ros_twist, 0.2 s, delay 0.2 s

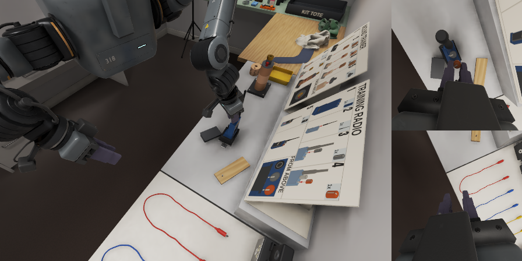R 403 -263 274, 18 40 -90, 98 -3 18, 26. L 504 145 174, 12 32 -94, 94 -35 0, 15. Base. Camera 717 -269 673, -43 43 -80, 71 71 0

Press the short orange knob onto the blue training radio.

right_twist: {linear: {x: 0.000, y: 0.000, z: 0.000}, angular: {x: 0.00, y: 0.00, z: 0.00}}
right_gripper: {position: 0.026}
left_twist: {linear: {x: -0.001, y: 0.001, z: -0.021}, angular: {x: 0.00, y: 0.00, z: -0.20}}
left_gripper: {position: 0.000}
cmd_vel: {linear: {x: 0.000, y: 0.000}, angular: {z: 0.00}}
